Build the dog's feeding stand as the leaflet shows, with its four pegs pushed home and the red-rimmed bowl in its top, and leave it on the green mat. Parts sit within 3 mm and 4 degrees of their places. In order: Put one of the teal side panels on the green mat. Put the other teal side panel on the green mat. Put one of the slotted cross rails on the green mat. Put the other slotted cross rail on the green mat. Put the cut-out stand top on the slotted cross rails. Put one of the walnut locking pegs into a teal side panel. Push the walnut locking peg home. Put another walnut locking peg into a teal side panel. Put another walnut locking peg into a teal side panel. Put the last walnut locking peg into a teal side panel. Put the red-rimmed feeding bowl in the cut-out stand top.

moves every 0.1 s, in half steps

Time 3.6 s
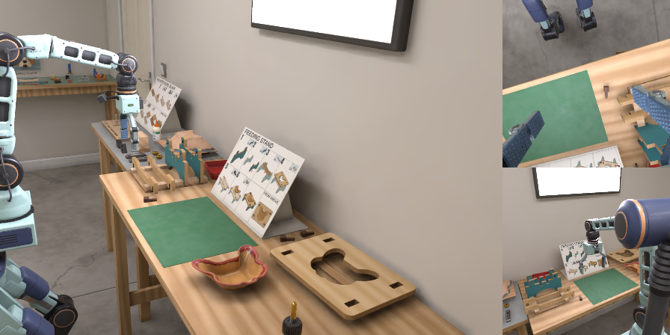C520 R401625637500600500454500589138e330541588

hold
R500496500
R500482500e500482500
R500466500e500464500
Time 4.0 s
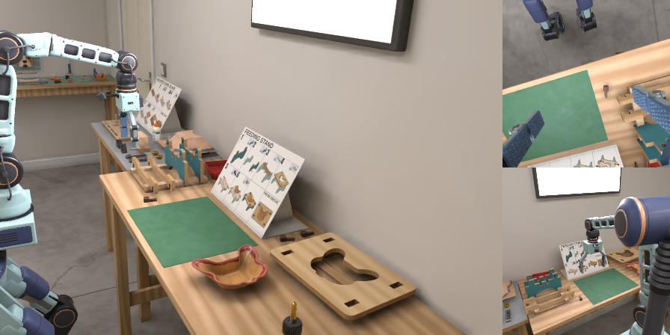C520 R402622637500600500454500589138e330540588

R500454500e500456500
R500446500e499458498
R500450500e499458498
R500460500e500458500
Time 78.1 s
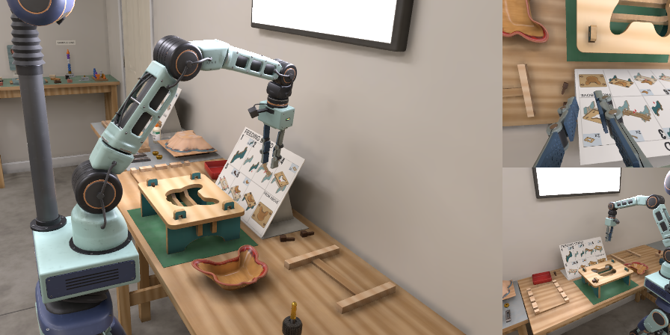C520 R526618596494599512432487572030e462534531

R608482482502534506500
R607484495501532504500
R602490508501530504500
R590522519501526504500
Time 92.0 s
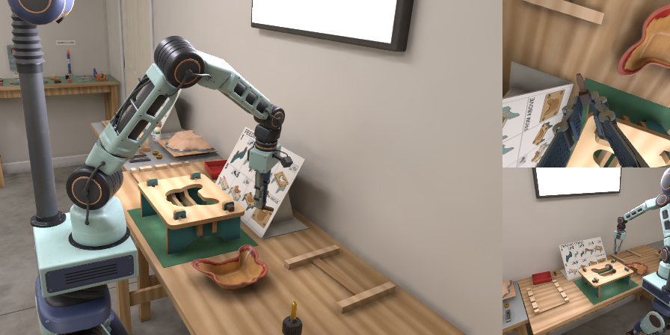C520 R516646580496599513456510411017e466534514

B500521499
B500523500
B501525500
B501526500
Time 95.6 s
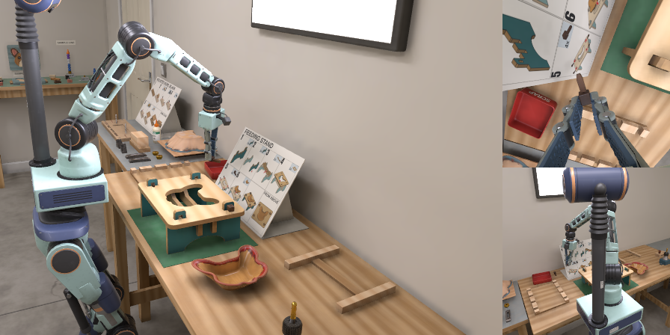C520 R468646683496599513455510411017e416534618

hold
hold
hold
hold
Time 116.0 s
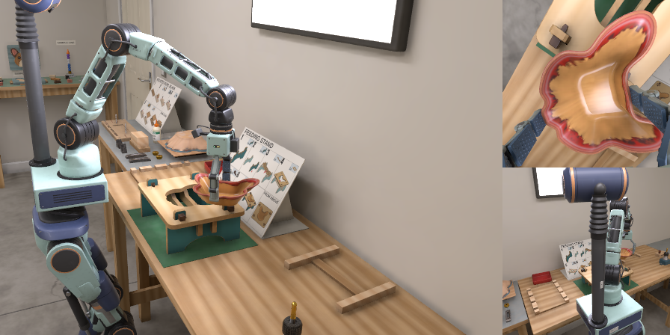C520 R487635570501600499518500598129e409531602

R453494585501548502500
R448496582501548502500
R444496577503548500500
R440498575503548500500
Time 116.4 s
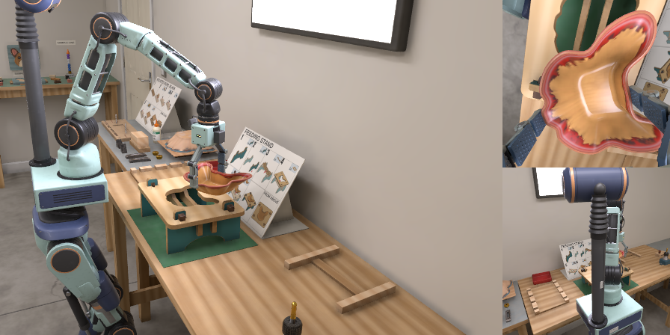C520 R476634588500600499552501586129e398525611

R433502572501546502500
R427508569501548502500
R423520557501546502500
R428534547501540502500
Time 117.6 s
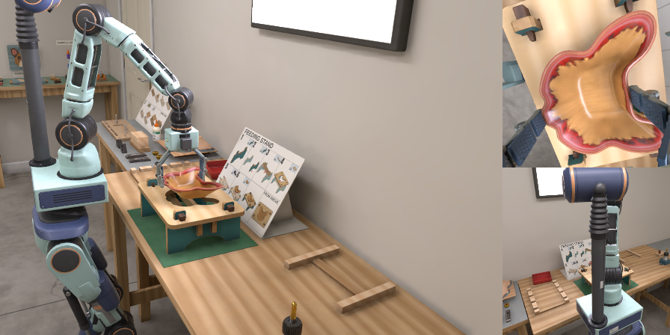C520 R452646608500600500588500548129e385520617

R500512500
R500526500
R500534500
R500534500
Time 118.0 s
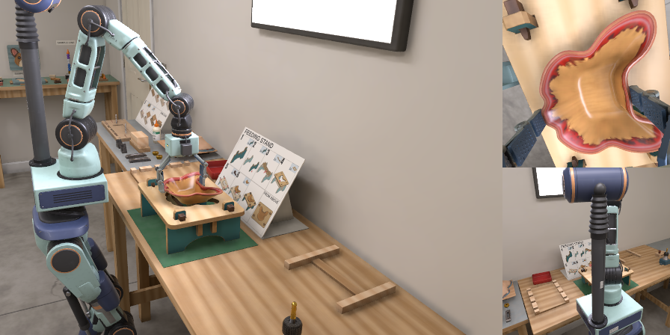C520 R452651608499600500588501548129e388521617

R500530500
R500526500
R500522500
R500516500
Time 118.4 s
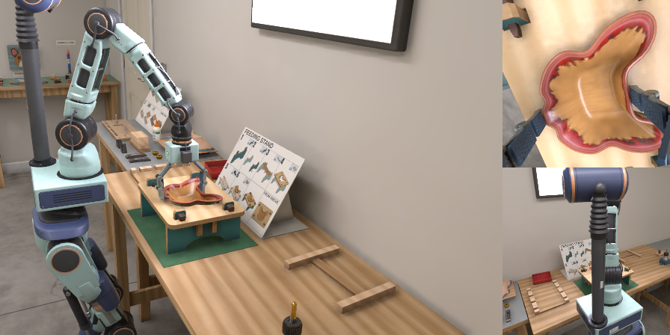C520 R452657608500600500588500548129e393522617

R500508500
hold
hold
R500502500500500500510
hold
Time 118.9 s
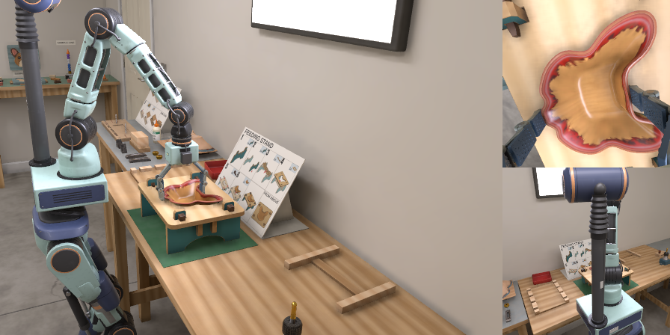C520 R452657608500600500588500548130e393523617

hold
hold
hold
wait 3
Re500500517
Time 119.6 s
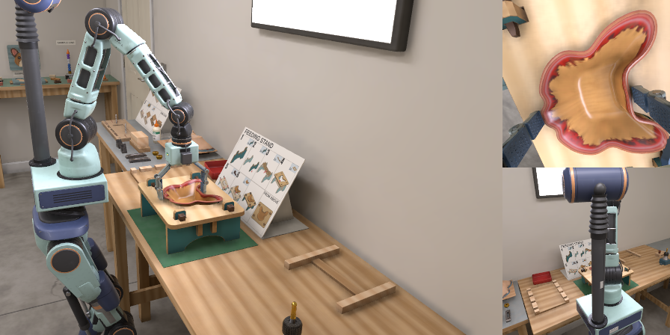C520 R452658608500600500588500548138e394523616

Re501502526
Re503502525
Re502500523
Re503502525
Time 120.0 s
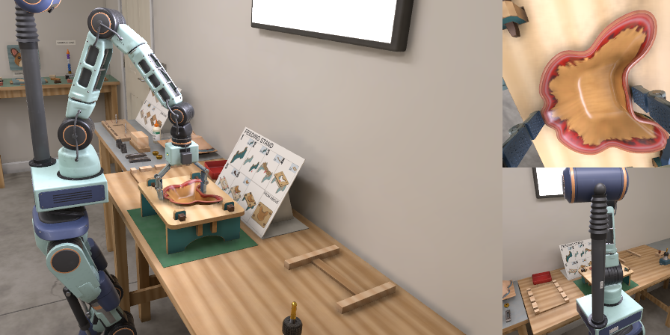C520 R452658608500600500588500548138e394523622

Re503502525
R500500500e503502528
Re504504529
Re505504531
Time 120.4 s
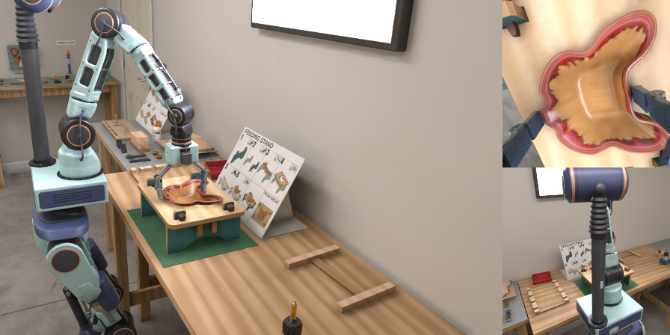C520 R452658608500600500588500548138e395524628

R500494500e500502527
R500468500e475492510
R497438500e448482486
R487414502
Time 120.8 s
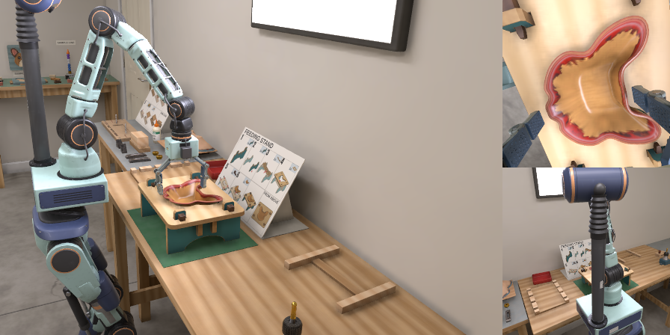C520 R452651608500600500587500548138e390522629

R476406505
R460410506
R450420506
R452436505
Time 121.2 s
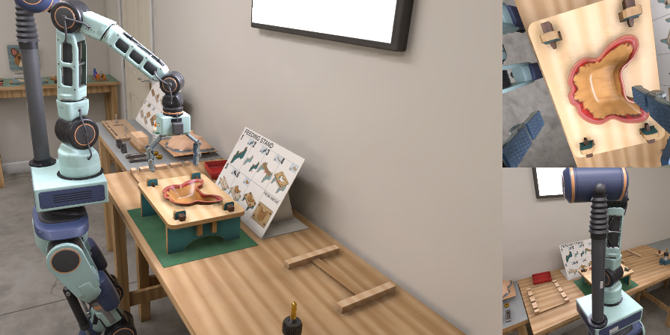C520 R444632609500600500588500548138e367518610

R461452503
R480476502
hold
R500500500
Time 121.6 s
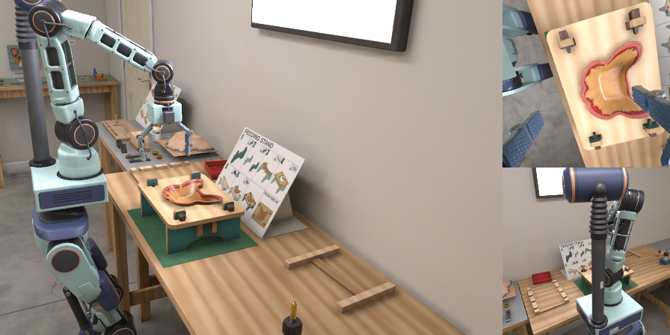C520 R439625609500600500588500548138e359520602

hold
hold
hold
hold
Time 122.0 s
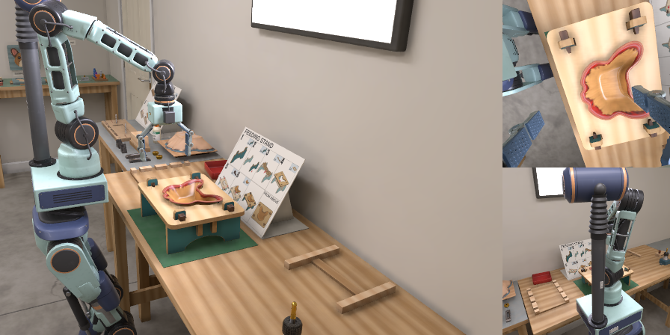C520 R439625609500600500588500548138e359520602

hold
hold
hold
hold
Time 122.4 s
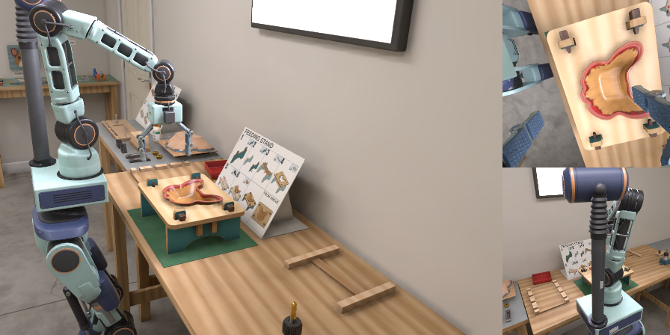C520 R439625609500600500588500548138e359520602

hold
hold
hold
hold
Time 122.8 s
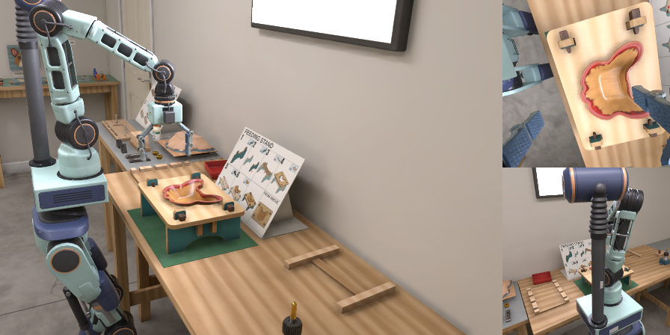C520 R439625609500600500588500548138e359520602

done
